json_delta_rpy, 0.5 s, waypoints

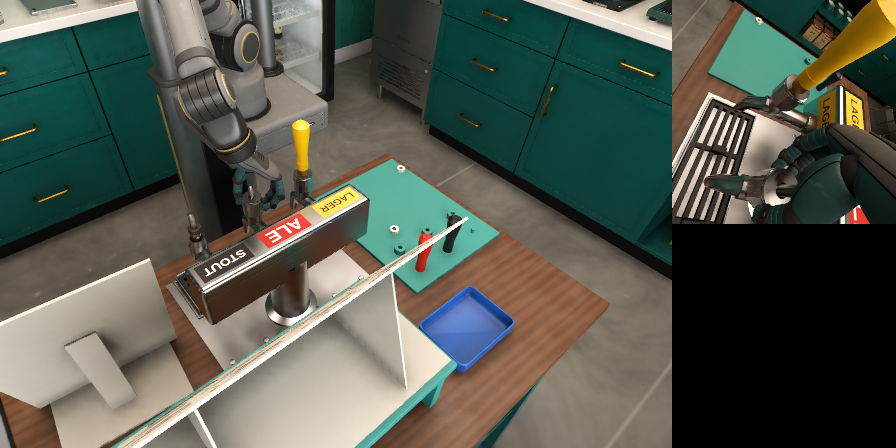R 419 -182 205, -13 -28 -95, 44 84 -31, 31, tips 14 17 104, 20 60 105, 5 61 105. Base. Camera 968 -458 747, -54 46 -71, 63 77 2

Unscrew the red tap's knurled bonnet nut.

{"arm": {"position": {"x": -2.1, "y": -1.5, "z": 1.0}, "rotation": {"roll": 0.3, "pitch": 0.6, "yaw": 75.0}, "grip": 0.21, "thumb": {"thumb_x": -1.1, "thumb_y": 15.7, "thumb_z": -3.9}, "index": {"index_x": -1.2, "index_y": -8.7, "index_z": -2.0}, "middle": {"middle_x": -0.1, "middle_y": -9.0, "middle_z": -2.9}}, "base": {"forward": 0.1, "left": -0.1, "turn_left": 0.0}}
